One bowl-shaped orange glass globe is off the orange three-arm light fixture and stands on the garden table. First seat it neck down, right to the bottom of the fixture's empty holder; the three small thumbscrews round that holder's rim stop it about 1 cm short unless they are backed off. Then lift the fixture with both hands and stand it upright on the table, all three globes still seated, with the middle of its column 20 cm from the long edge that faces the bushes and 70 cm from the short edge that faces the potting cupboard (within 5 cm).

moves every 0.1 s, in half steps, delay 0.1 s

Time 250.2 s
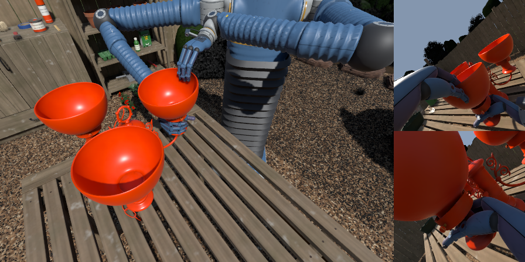C545 R480629385583501444444500417025t515506645i523551641m506543638r490555637e382574516 L481594408465583457532553578000t514463643i522450643m505450642r489442638e606557374

L520502504493514504500e530496494
L521500501493516504500e538498492
Re500502496 L520500499495518503500e545502491
L521500498495518503500e549506491
L519498497495518503500e545498496
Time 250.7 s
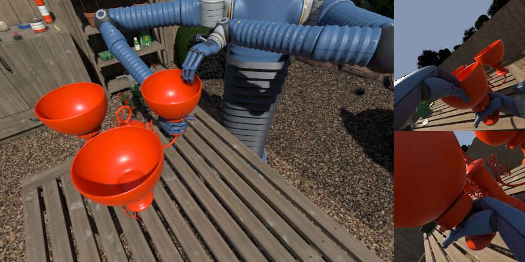C545 R480629385583501444444500417026t515506645i523550641m506543638r490555637e382574516 L485596407456580460543558569000t515463643i522450643m505451642r489443638e619557372

L513498500
L507494501
Rt498515502i497484494
L504494503
hold
hold
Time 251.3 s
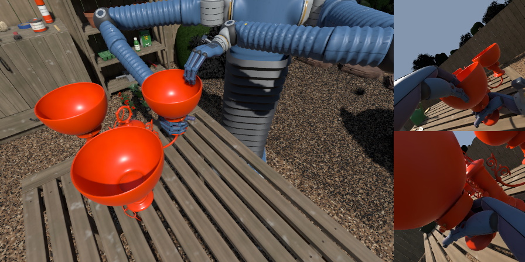C545 R480629385583501444444500417023t515508646i523550641m506543638r490554637e382574515 L486596407454580461546559567000t515463643i522450643m505451642r489443637e623557371

L504496503500500500500t504477496i498515493m500507496r500504498
Lt500499500i500501500m500501500r500501500
Lt500501500i500499500m500499500r500499500
hold
L503496501t501500500i499500499m500499499r500499499
Lt500501500i499500499r500499499
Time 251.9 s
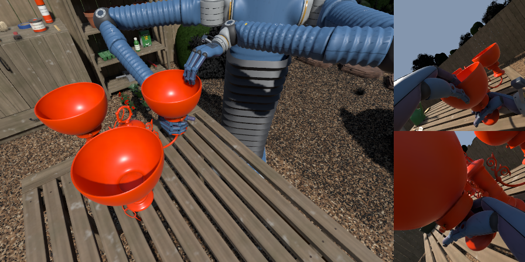C545 R480629385583501444444500417022t515508646i523550641m506543638r490554637e382574515 L486596407454580461546559567002t515465644i522447644m505449643r489441638e623557371

Lt500505500i499496499m500496499r500496499
Lt500510501i500492499m500491500r500492499
Lt500515500i501489499m501488500r501489500
Lt500515501i501490500m501489501r501489500
Lt500512500i501490500m501490500r501490500
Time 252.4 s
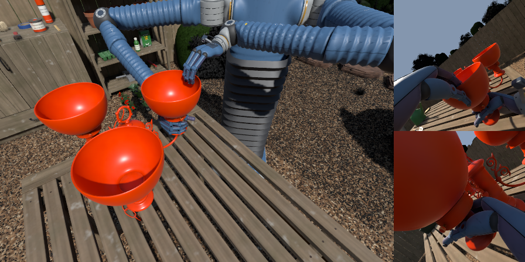C545 R480629385583501444444500417022t515508646i523550641m506543638r490554637e382574516 L486596407454580461546559567023t515477644i522438642m505438642r489431637e623557371

Lt500510499i501490500m500490500r500490500
Lt500506499i500494500m500494500r500494500
Li500498500m500498500r500498500
Lr500502500
Lr500503500
Lr500503500
Lr500503500
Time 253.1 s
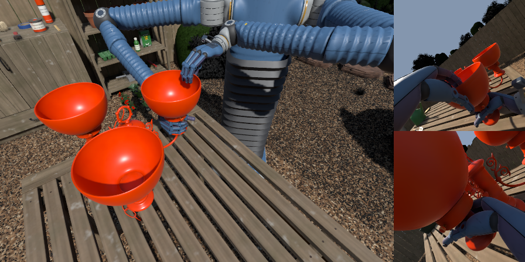C545 R480629385583501444444500417022t515508646i523550641m506543638r490554637e382574516 L486596407454580461546559567044t515488644i523429642m506428642r490423637e623557371

Lr500503500
Lr500503500
Rt497511500i497485494 Lr500503500
L504494503
L504486504
L505474506
L509460509
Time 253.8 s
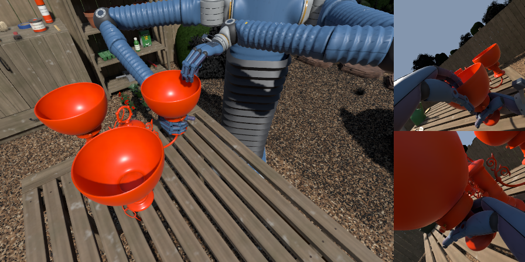C545 R480629385583501444444500417025t515506645i522550641m506543638r490554637e382574516 L487594408454580461546559567044t515488644i523429642m506428642r490428637e623556371

L510450511500502500500e505468502
L508440507499508498500e513458504
Re499502494 L503434501498514496500e526462503
L496428491499524494500e542460504
L489434483498532492500e549464504
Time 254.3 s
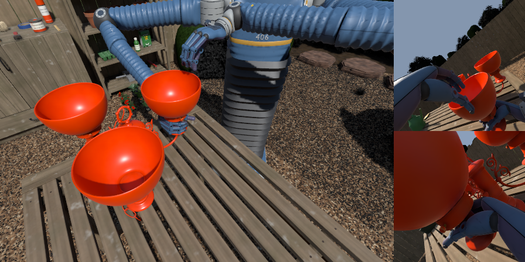C545 R480629385583501444444500417025t514506645i522550641m506543638r490554637e382574516 L487580408453581465554558561044t515488644i523429642m506428642r490428637e629546372

L481444471498536492500e547470505
L473462464498536492500e538482504
L467480461498536492500e530492501
L463484458496538493500e517490503
L461488457498538492500e511480504
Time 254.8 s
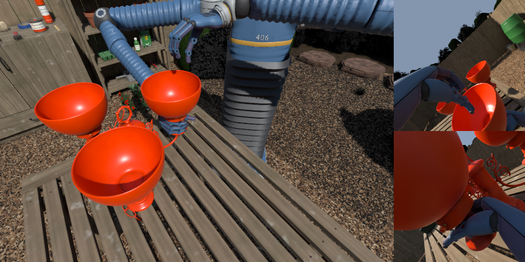C545 R480629385583501444444500417025t514506645i522550641m506543638r490554637e382574516 L479571400451584479575553539044t515488644i523429642m506428642r490428637e639539373

L462488454498538492500e497468508
L462490456498536492500e493450513
L463488458499536494500e479428521
Rt499514501 L466488463499532494500
L472490467497526495500e467436523
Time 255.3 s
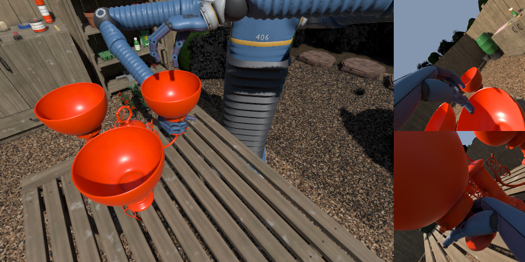C545 R480629385583501444444500417025t514506645i522550641m506543638r490554637e382574516 L469569390453588494587547512044t515488644i523429642m506428642r490428637e636523378

L474488470497524495500e465472511
L475488468497524495500
L470488468497526495500
L470492466499528494500e449618465
L466490463499532494500e432624471
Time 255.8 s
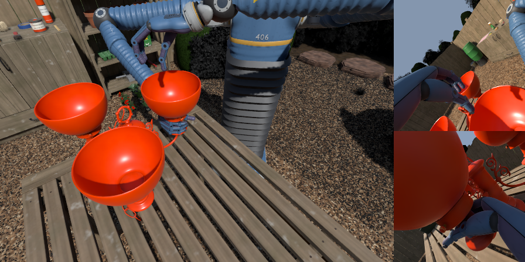C545 R480629385583501444444500417024t515506646i522550641m506543638r490554637e382574516 L461567381457590502590543490044t515488644i523429642m506428642r490428637e627532375

L463488462496536493500e416606484
L461488462496536493500e403580497
L460486460496536493500e397546509
L460488460496536491500e389528520
Re500506496 L460486460496536491500e380504533
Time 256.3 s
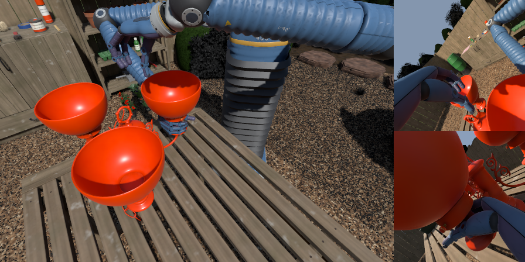C545 R480629385583501444444500417024t515506646i522550641m506543638r490554637e382573515 L451565371467593512585535461044t515488644i523429642m506428642r490428637e605550375

Re501510497 L460490460497536490500e374486543
L461492462496534493500e367478551
L464488464495532494500
L472506471496526493500
L482524482497518495500
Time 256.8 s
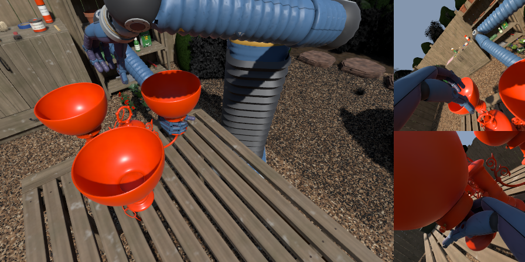C545 R480629385583501444444500417024t515506646i522550641m506543638r490554637e382574516 L441564361478596519571529436044t515488644i523429642m506428642r490428637e574546387

L493540490498510496500
L502552495
L504552500
L505542502e494524501
L502528504e490514507
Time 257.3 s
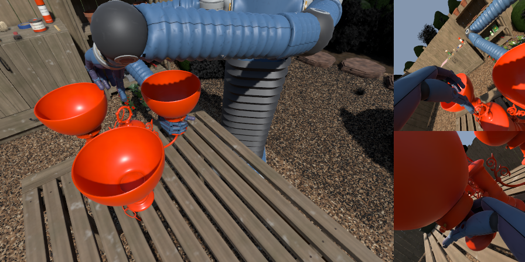C545 R480629385583501444444500417024t515506646i522550641m506543638r490554637e382574516 L440576359481596520569528433044t515488644i523429642m506428642r490428637e570552389

L502510504
Rt499513501r499500500
hold
hold
hold
L504504503
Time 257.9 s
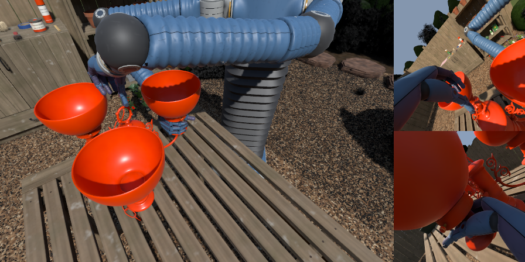C545 R480629385583501444444500417024t515507646i522550641m506543638r490555637e382573515 L440579359481596519569527433044t515488644i523429642m506428642r490428637e570553388

L503514501
L504524500
L504530500
L504534498498498501500
L504536498
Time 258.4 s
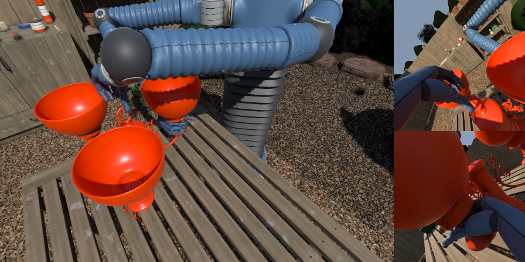C545 R480629385583501444444500417024t515507646i522550641m506543638r490555637e382573515 L440586359480596519569527433044t515488644i523429642m506428642r490428637e571558387

L504534498500498500500
L504532498e488516508
L504526500e486512507
L504518500
hold
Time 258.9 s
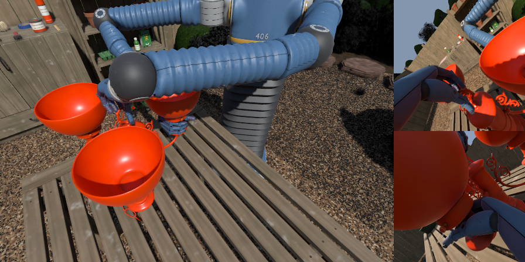C545 R480629385583501444444500417024t515507646i522550641m506543638r489555637e382573515 L440594358480596519570527434044t515488644i523429642m506428642r490428637e572562386

hold
L504496503
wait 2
Rt499527501i496478489m500497499r500497500 Lt499496500i500503500m500503500r500503500
Rt499533500i495475487m500495498 Lt499495500i500505500m500505500r500504500
Rt499533500r500496499 Lt500495500m500505500r500504500
Ri495479490r500494498 Lt500495500i500505500m500505500r500504500
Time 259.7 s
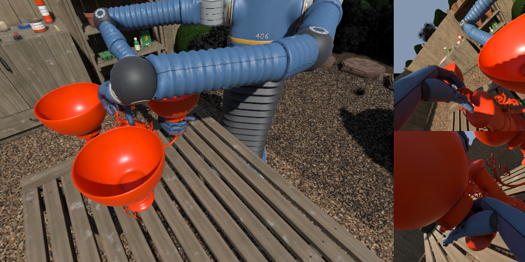C545 R480629385583501444444500417018t515511647i523548639m506540637r490555638e382573515 L440595358480596519570527434036t515483644i523432642m506432642r490431637e572562386

Rt498530499i495479490 Lt500495500i500505500m500505500r500504500
Lt500495500i500505500m500505500r500504500
Lt500495500i500505500m500505500r500504500
Lt500501500i500505500m500505500r500504500
Lt500501500i500505500m500505500r500504500
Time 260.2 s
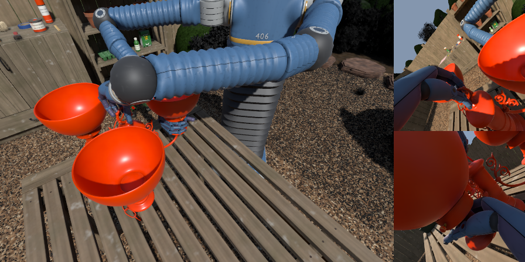C545 R480629385583501444444501417015t515513647i524548639m506539637r490554637e382573516 L440595358480596519570527434023t515477644i523439642m506439642r490437637e573562386

Li500505500m500505500r500504500
Li500505500m500505500r500504500
Li500505500m500505500r500505500
Li500505500m500505500r500499500
Ri494480491m499500500 Li500505500m500505500
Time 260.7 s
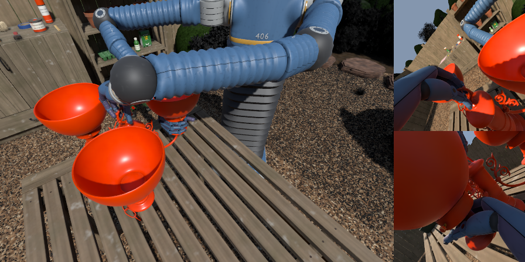C545 R480629385583501444444500417015t515513647i524548639m506539637r490554637e382573516 L440595358480596519570527434016t515479644i523447642m506447642r490443637e572562386

Li500505500m500505500
Li500505500m500505500
Lt500492500i499503498m500501498r500501500
Lt501480500i498507496m500503497r500502499
Lt501478499i498507495m500503497r500503499
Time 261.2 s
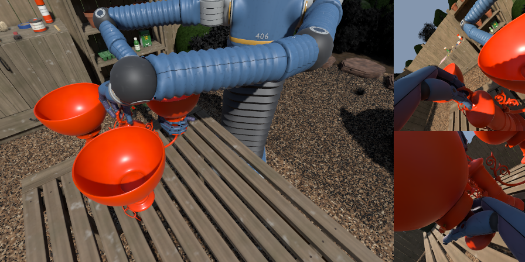C545 R480629385583502444444502417017t516512647i528548640m505539637r491554637e382573516 L440595358480596519570527434007t515476645i522455641m506453641r490440637e573562386

Lt501479498i499506496m500504498
Lt500479497i498507496m500506497r500504499
Lt500475497i498510495m499506497r500505498
Lt501471495i497513493
Lt502467493i497515491m499506496r501505498
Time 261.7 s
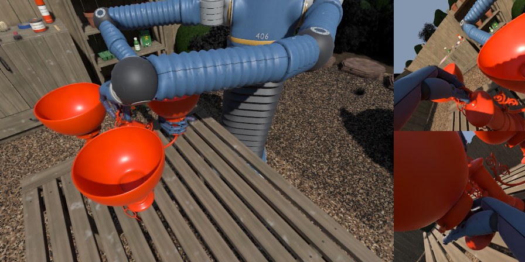C545 R480629385583502444444502417017t516512647i527549640m505539637r491554637e382573516 L440595358480596519570527434000t516465645i522455640m506456640r489441637e573562386

Ri491479490m501500500 Lt502463491i495517490m500507496
hold
L502488504i493519492m500510497r500503499
Rt503526499m500500501 L502484504t501459488i492521490m499511496r500504499
L502476504i492522489
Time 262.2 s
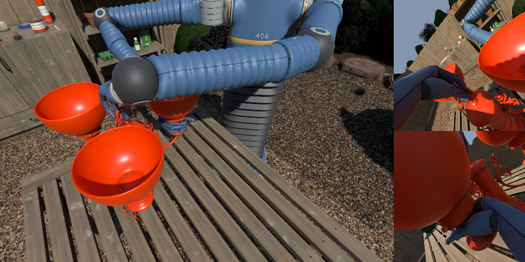C545 R480628385583501444444499417014t511515647i520550640m506540637r490552637e382573516 L440595358479596518570528434000t517462645i524456641m506458640r489442636e573562386

L502468504t503458487i493524486m499511494
R502498504 L502460504m500510495r501505499
R502492504t503525499m500498499r500497500 L502454504i493524487m501509495
R503484505 L502450504i493525486m501509495r500503499
R504476504 L504444504r500504499
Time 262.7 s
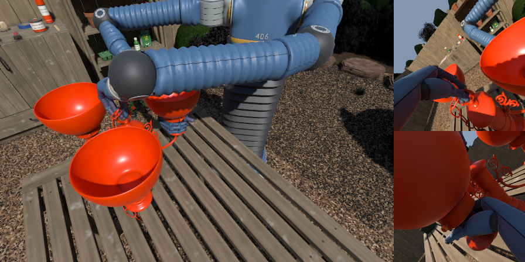C545 R480628384583501444444499417014t512515647i520550640m506540638r490552637e382573516 L440593358480596518570527434000t516462645i523454643m504461640r490445636e573561386

R504470504 L510442506501500502500
R504468504 L512440505
R504470504t505525499i498478491r500496499 L512424501
R504474503 L507430501e460460527
R504482503 L504442500
